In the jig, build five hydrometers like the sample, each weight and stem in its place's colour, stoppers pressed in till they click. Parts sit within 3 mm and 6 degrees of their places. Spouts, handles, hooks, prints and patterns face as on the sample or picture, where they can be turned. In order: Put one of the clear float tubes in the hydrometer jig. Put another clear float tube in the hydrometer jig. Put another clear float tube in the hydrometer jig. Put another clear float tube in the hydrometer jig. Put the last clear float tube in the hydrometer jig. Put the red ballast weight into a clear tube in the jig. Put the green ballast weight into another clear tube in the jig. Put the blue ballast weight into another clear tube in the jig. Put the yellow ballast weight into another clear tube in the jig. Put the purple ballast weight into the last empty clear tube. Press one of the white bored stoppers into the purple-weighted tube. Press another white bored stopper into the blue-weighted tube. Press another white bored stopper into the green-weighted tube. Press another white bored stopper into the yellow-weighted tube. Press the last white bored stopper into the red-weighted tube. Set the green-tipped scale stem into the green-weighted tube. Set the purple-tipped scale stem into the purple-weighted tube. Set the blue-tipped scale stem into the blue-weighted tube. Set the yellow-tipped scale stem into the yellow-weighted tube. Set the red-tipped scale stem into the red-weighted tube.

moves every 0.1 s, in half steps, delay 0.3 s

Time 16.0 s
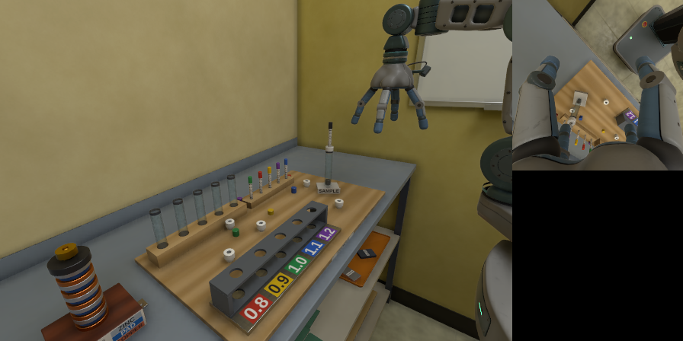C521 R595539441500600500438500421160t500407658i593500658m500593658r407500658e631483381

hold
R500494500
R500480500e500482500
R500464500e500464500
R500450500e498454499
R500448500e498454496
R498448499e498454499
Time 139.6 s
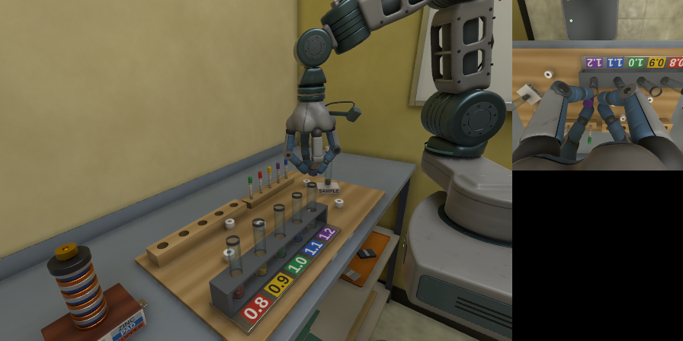C521 R529559394501600500400501492017t500477656i513500652m500513652r477500657e595464394

R500512500
R500508500
hold
hold
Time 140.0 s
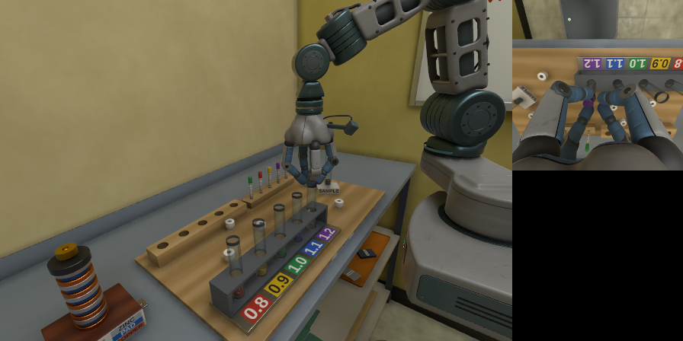C521 R529563394500600500400500492016t500477656i513500652m500513652r477500657e593464394

hold
Rt500503499r505500498
Rt500500501r501500500
Rt500498500i502500500m500502500r498500500
Rt500496500i505500501m500505501r496500500
Rt500494499i510500502m500510502r493500499
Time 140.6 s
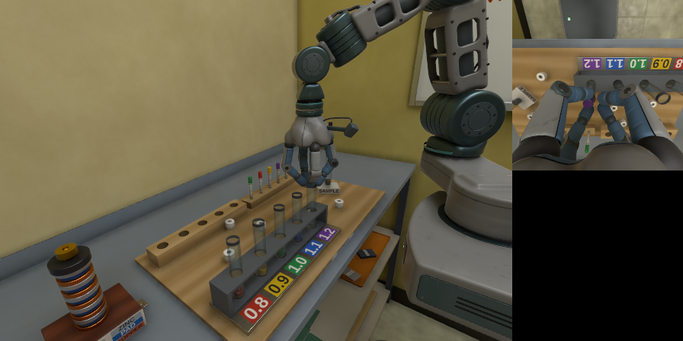C521 R529563394500600500400500492017t500477656i513500652m500513652r477500657e592464394

Rt500493500i512500503m500512503r493500499
Rt500497501i512500503m500512503r496500500
Rt500499501i509500503m500509503
hold
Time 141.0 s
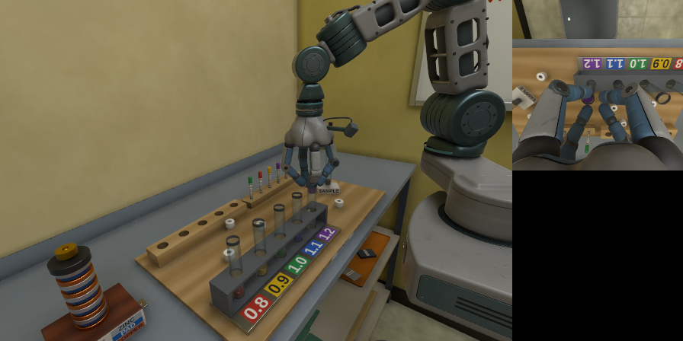C521 R529563394500600500400500492029t500471656i519500654m500519654r471500657e592464394

hold
R500490500i502500501m500502501
R502480504
R515474517
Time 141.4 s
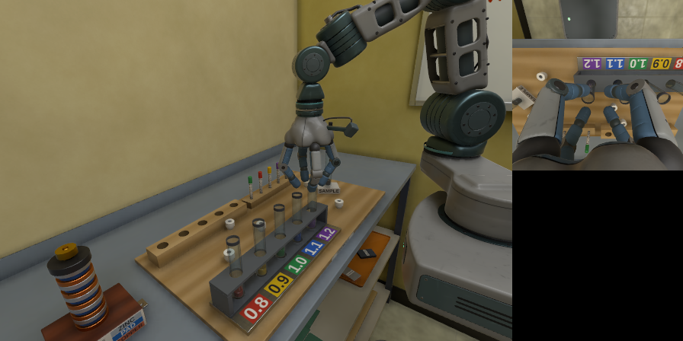C521 R529563394500600500400500492041t500469657i530500657m500530657r469500657e592464394

R531476536t500503500i497500500m500497500r504500500
R551488554t500502500i495500499m500495499r504500499
R562506566t500503500i497500500m500497500r503500500
R561530568i496500499m500496499r503500499
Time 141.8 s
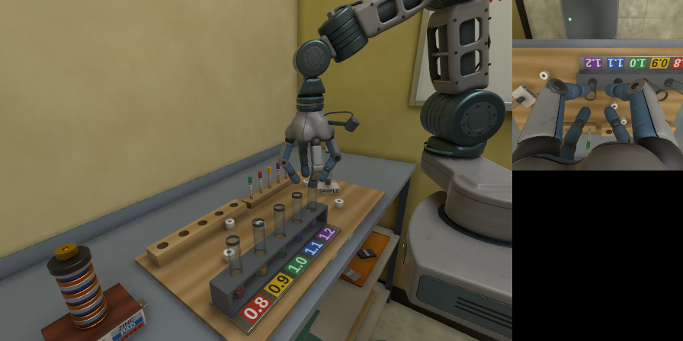C521 R531559397500600500400500492042t500469657i531500658m500531658r469500657e598463394

R557550563t500499500i501500500m500501500r499500500
R553562557502500501500t500502499i495500499m500495499r504500499
R551564556t500500501i501500501m500501501r500500501
R550562555t500501501
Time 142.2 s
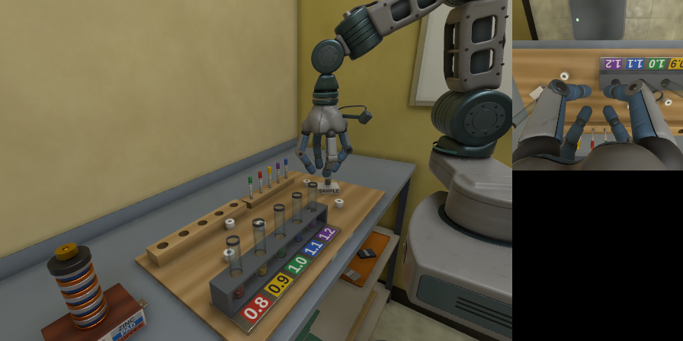C521 R545564412500600499400500492035t500472657i526500657m500526657r473500657e605463395

R546560550e495516518
R535546538
R525530524i501500500m500501500
R511514512
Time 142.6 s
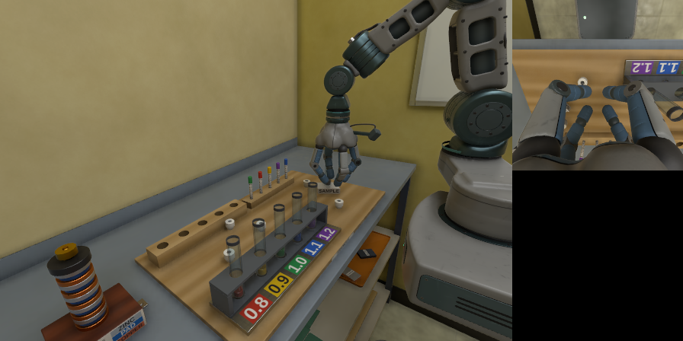C521 R554576422500600500400500492035t500473658i526500657m500526657r473500657e604465399

hold
hold
hold
hold
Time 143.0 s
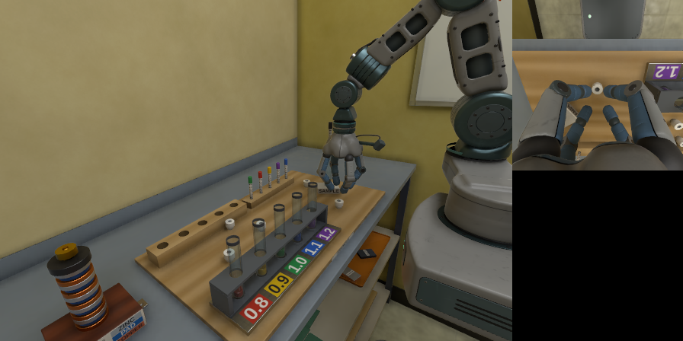C521 R559582427500600500400500492035t500473658i527500658m500527658r473500658e603466400

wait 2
R500518500
R500532500
R500544500
R500546500
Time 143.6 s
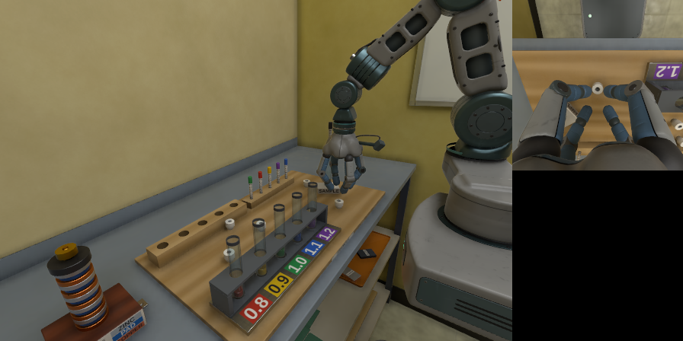C521 R559583427500600500400500492035t500473658i527500658m500527658r473500658e603467401

R501542498
R500534500t500501500i499500500m500499500r501500500
R500524500t500505498i494500498m500494498r506500498
R500516500t500501500i499500500m500499500r501500500
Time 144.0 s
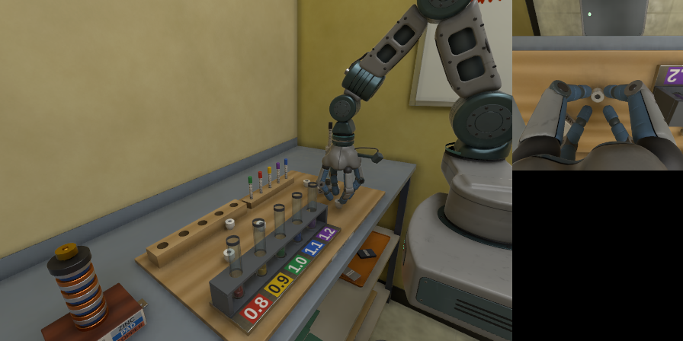C521 R559592427500600500400500492035t500473658i527500658m500527658r473500658e596469405

Rt500503498i495500498m500495498r505500498
Rt500499501i501500501m500501501r499500501
R500500500
Rt500499501
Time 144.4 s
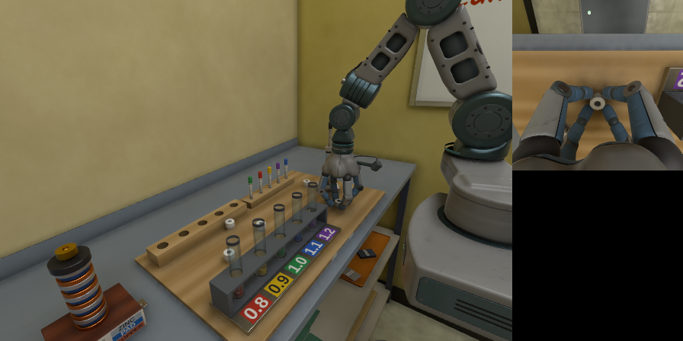C521 R559596427500600500400500492028t500476656i523500656m500523656r477500656e593471406

hold
hold
R500498500
R500496500
R500496500
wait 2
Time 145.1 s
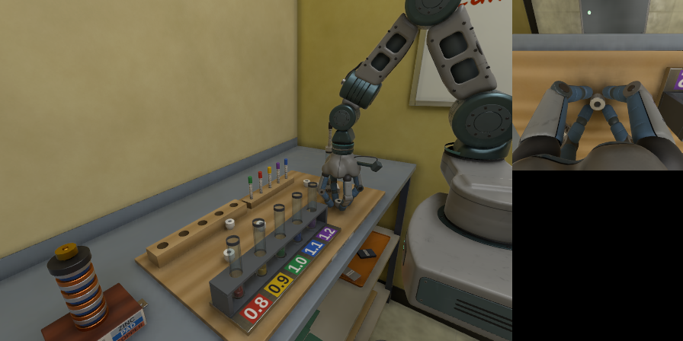C521 R558596427500600500400500492031t500475658i525500658m500525658r475500658e594471406

Rt500503500i497500500m500497500r503500500
Rt500505500i495500500m500494500r505500500
Rt500505500i494500500r505500500
Rt500505500i494500500m500494500r506500500
Rt500501500i499500500m500499500r506500500
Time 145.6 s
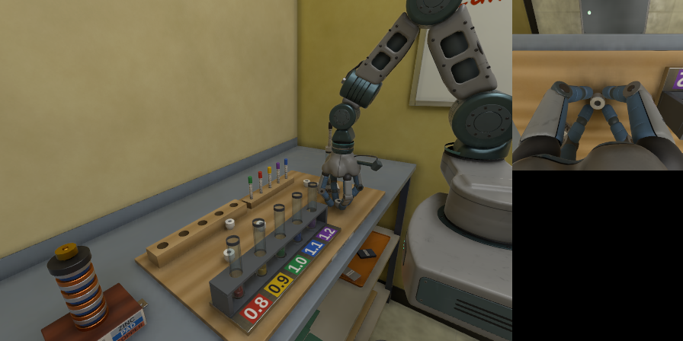C521 R559596427500600500400500492024t500478658i522500658m500522658r478500658e594471406

Rt500508496i488500494m500488494r512500494
Rt500518489i472500483m500472483r527500483
Rt500521488i468500480m500468480r530500480
Rt500519489
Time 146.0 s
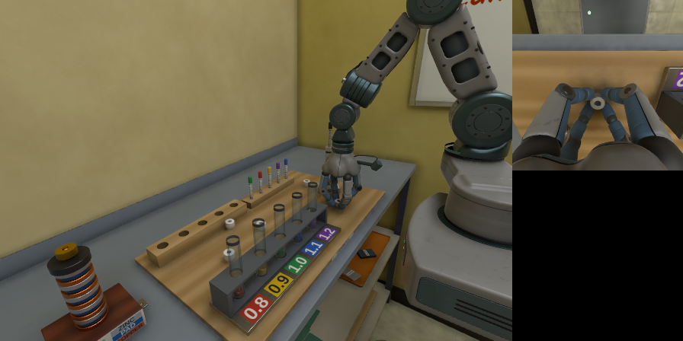C521 R559596427500600500400500492020t500481657i520500658m500520658r481500658e594471406

R500490500i470500481m500470481
R500480500
R491464489t500518490
R478450475
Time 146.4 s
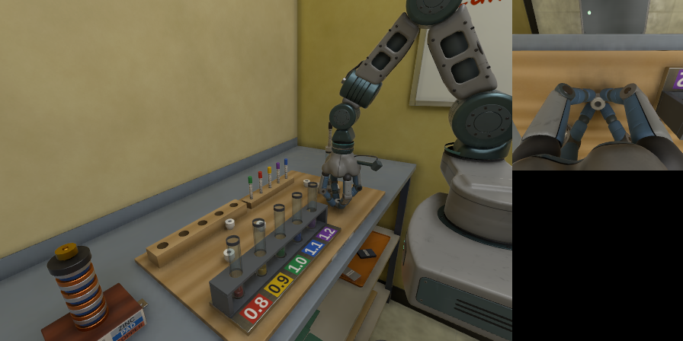C521 R559594427500600500400500492018t500482656i519500657m500519657r482500657e594470406

R467434463t500519490i469500480m500469480r529500481
R460422456t500522487i465500476m500465476r533500477
R453416451t500524485i462500472m500462472r537500473
R451418448t500526483i460500469m500460469r539500470
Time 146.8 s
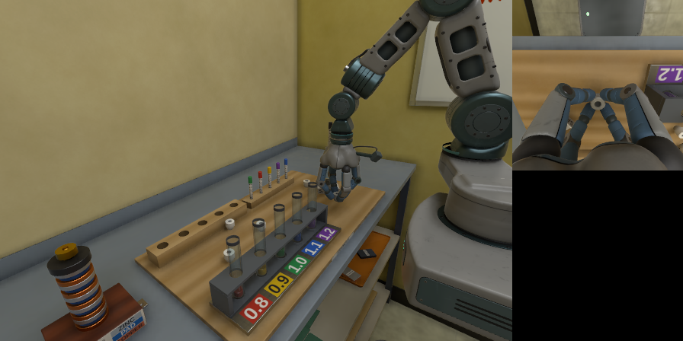C521 R555584422500600500400500492018t500482656i519500657m500519657r482500657e599467400

R450420445t500525484i460500470
R449424444
R447428443
R445432441
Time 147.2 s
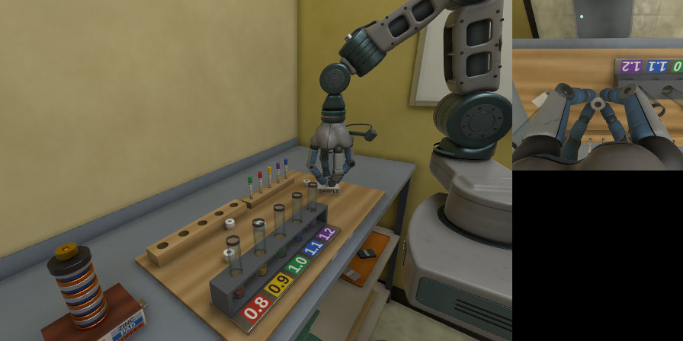C521 R545567411499600501400499492017t500482656i518500657m500518657r482500657e604464395

R454444450
R466462465
R481480482
hold
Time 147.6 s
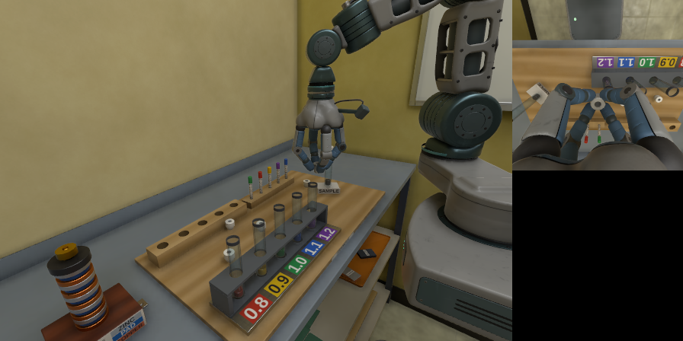C521 R533551399500600501400500492017t500482656i518500657m500518657r482500657e602463394

hold
hold
R500500500
hold
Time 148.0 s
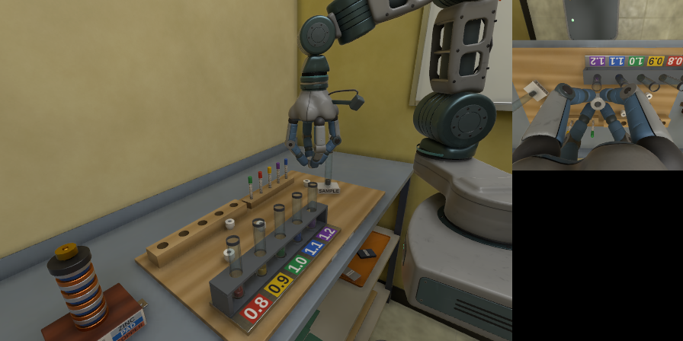C521 R531550397500600500400500492017t500482656i518500657m500518657r482500657e600463394

hold
R502520501
R504540501
R504548501
R502546501
R500536500
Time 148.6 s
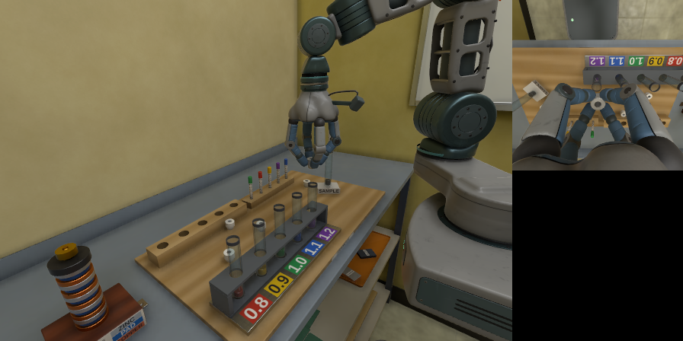C521 R532554397500600500400500492017t500482656i518500657m500518657r482500657e599463394

R500526500
R500520500
R500516500
R500510500
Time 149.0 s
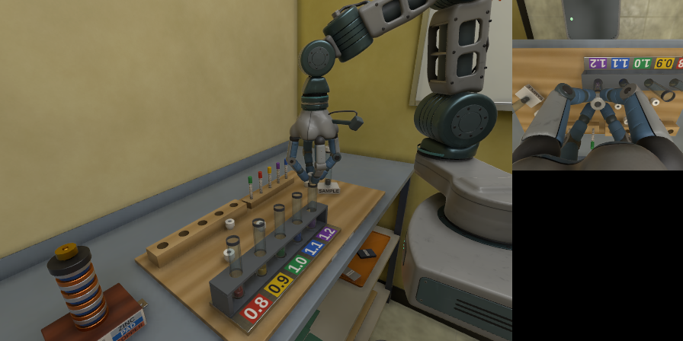C521 R532562397500600500400500492017t500482656i518500657m500518657r482500657e596464394

hold
hold
hold
R502514501
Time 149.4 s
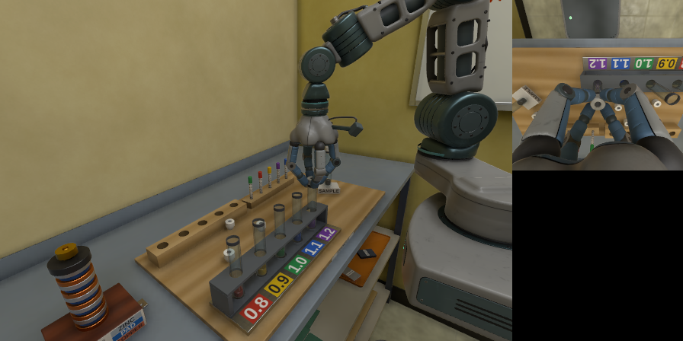C521 R532563397499600500400499492017t500482656i518500657m500518657r482500657e596464394

R502516501t500524486i460501470m501460470r539501470
R502520501t500526483m500461470
R502524501
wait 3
R502512501t500520489i469500480m500469480r530500480
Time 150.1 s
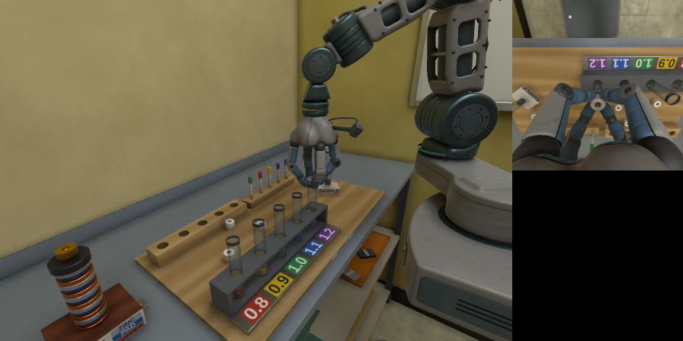C521 R532564397499600500400499492017t500482656i518500657m500518657r482500657e595464394

R502504501t500507497i489500495m500489495r511500495
R502502501t500499500i501500500m500501500r499500500
Rt500497500i503500500m500503500r497500500
R501504498t500496500i504500500m500504500r496500500
hold
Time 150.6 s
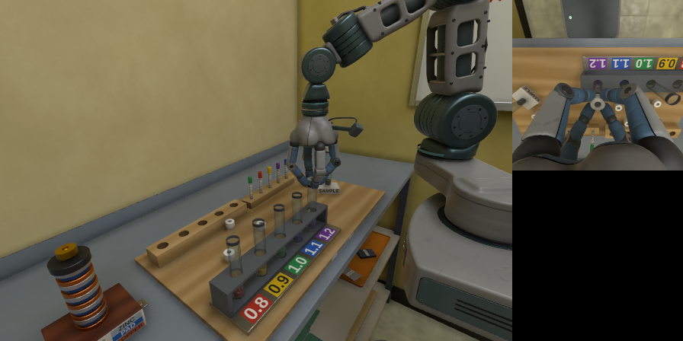C521 R532563398499600500400499492021t500480656i520500657m500520657r480500657e596464394

hold
Rt500498500i503500500m500503500r497500500
Rt500497501i504500500m500504500r496500500
R499494502t500497501r496500500
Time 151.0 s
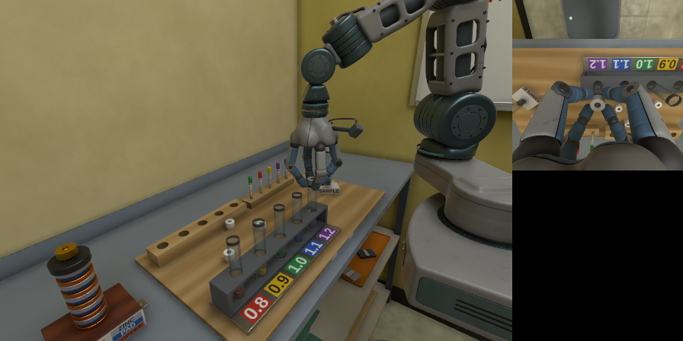C521 R532564397500600500400500492028t500477656i524500657m500524657r477500657e595464394

R499486502t500497501
R500476500
R501468503
R504460527
R506462555
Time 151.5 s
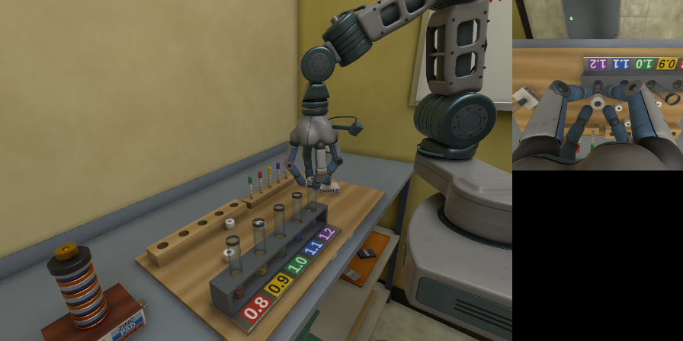C521 R532562398500600500400500492034t500473657i527500657m500527657r473500657e597464394

R510486582
R511514594
R513528595
R511530587500502500500e482514527
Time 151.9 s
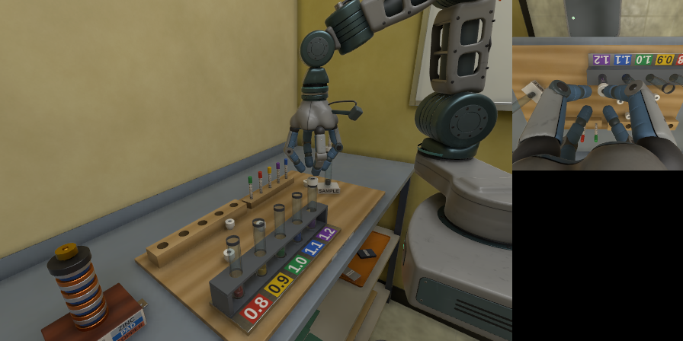C521 R533554405499600500400499492035t500473657i527500657m500527657r473500657e600463395

R510526572500514500500
R508522556503526499500
R504518548503532499500
R505518547502534501500
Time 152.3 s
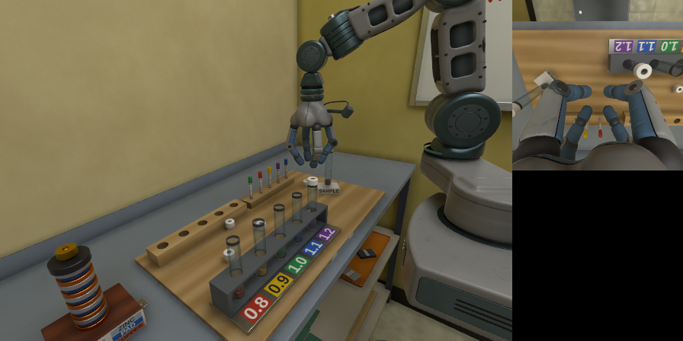C521 R536560425500600499400500493035t500473657i527500657m500527657r473500657e596466400

R506518548502536501500
R506518548500536500500
R505520547500536500500
R505520547500534500500
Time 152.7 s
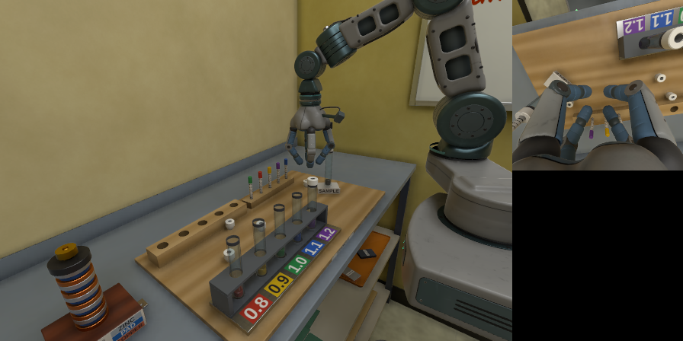C521 R537564435500600500401500517035t500473657i527500657m500527657r473500657e593467404

R506522545502534501500
R506522545502534501500
R506524545500536500500
R507526543501536498500
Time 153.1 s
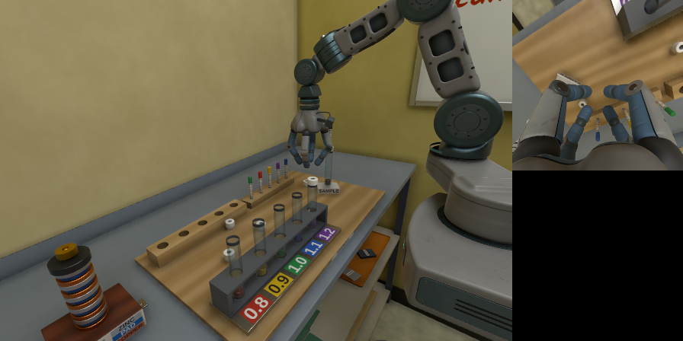C521 R538568446500600499409500542035t500473657i527500657m500527657r473500657e590470410

R505526542501534498500
R505526542502534501500
R504528544502536501500
R505528542500534500500e493524529
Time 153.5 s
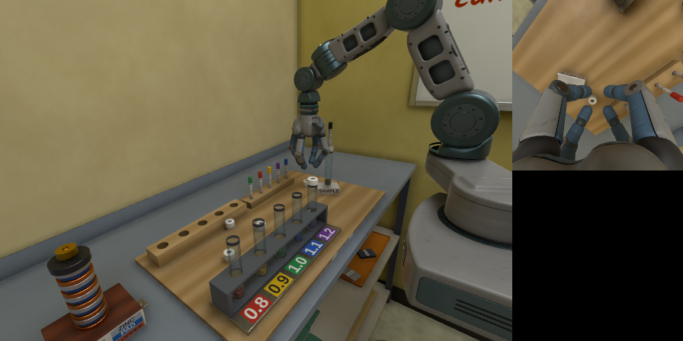C521 R540574456501600499426501567035t500473657i527500657m500527657r473500657e586473415

R504526537500530500500
R505520528502526501500
R503512517502514501500
hold
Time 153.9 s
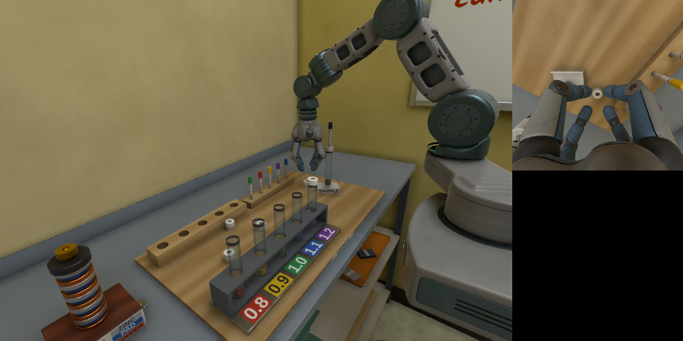C521 R541580465500600499445501583035t500473657i527500657m500527657r473500657e584477422

hold
hold
hold
hold
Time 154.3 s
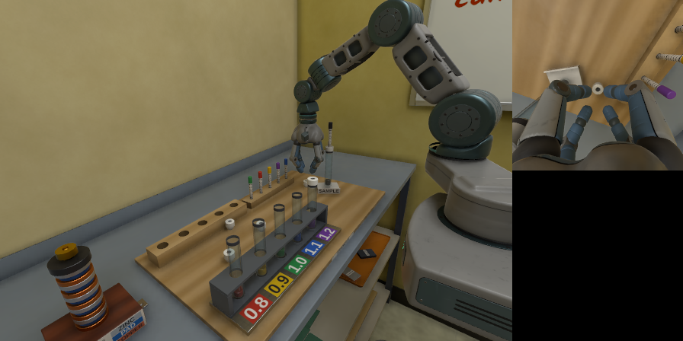C521 R541582467500600500450500587035t500473657i527500657m500527657r473500657e584478423

hold
R497512501
R497528501
R500542500
R501548498
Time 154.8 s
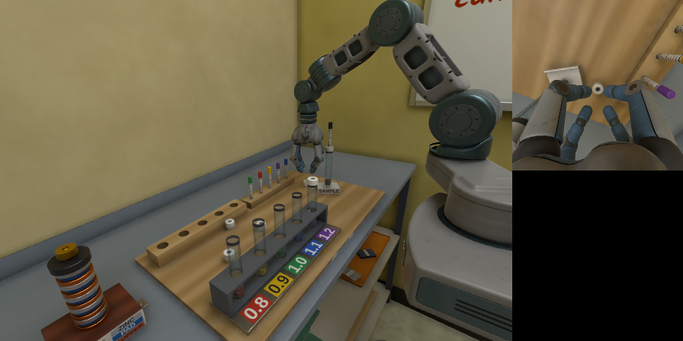C521 R541583467500600500450500586035t500473657i527500657m500527657r473500657e584479423

R500542500
R500534500
R500524500t500504499i494500498m500494498r506500498
R500516500t500502500i498500500m500498500r502500500
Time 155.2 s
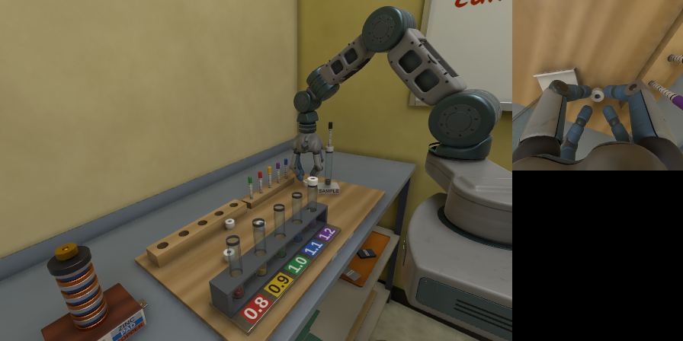C521 R541592467500600500450500587035t500473657i527500657m500527657r473500657e581482426

R500508500t500505498i492500497m500492497r508500497
Rt500499501i502500501m500502501r498500501
Rt500504499i494500498m500494498r506500498
Rt500498501i503500501m500503501r497500501
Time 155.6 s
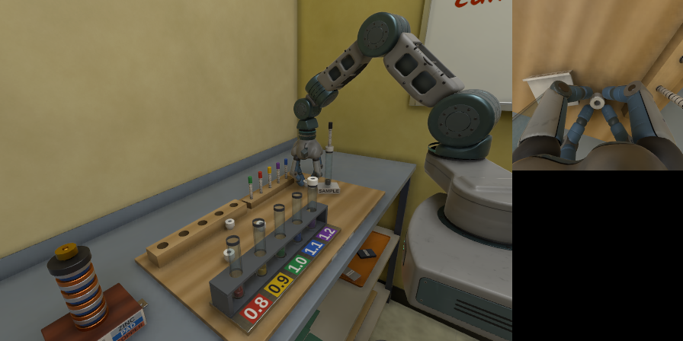C521 R541596467500600500450500587026t500477656i522500656m500522656r478500656e579484428

Rt500504500i498500501m500498501r502500501
Rt500503501m500499502r501500502
hold
Rt500504501i496500501m500496501r504500501
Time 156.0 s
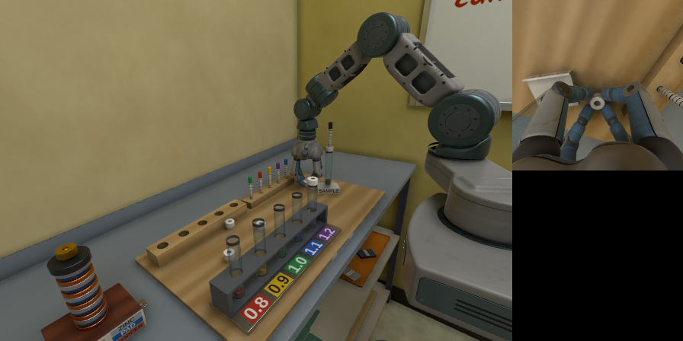C521 R541596467500600500450500587025t500478657i522500657m500522657r478500657e579484427

Rt500499500m500501500r505500500
Rt500502499i499500500m500498499r502500499
Rt500512494i484500491m500482491r517500491
Rt500523487i469500479m500467479r532500479
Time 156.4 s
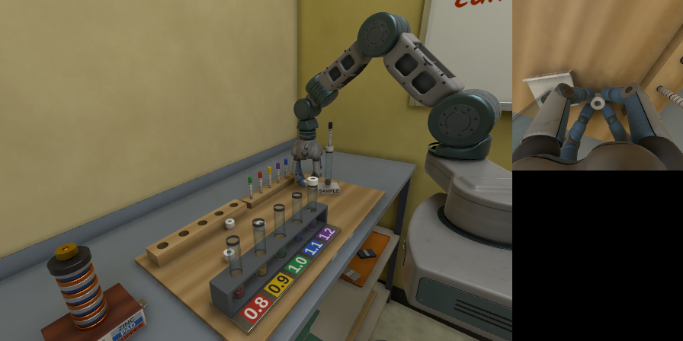C521 R541595467500600500450500587023t500479658i521500658m500521658r480500659e579484427

R500498500t500528481i460500469m500459469r541500469
R500488500t500527482i461500471m500460470r540500470
R499476494t500526483
R495464475500492500500t500526484
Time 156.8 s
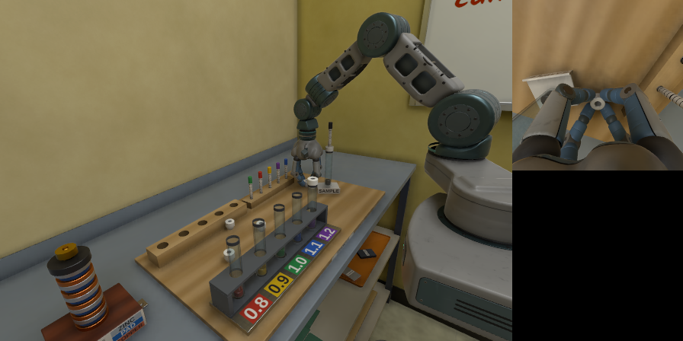C521 R541595467500600500450500587017t500483656i518500656m500519657r482500657e579484427

R488452451500484500500
R484440431500478500500
R480432419498472499500
R479428416498470499500
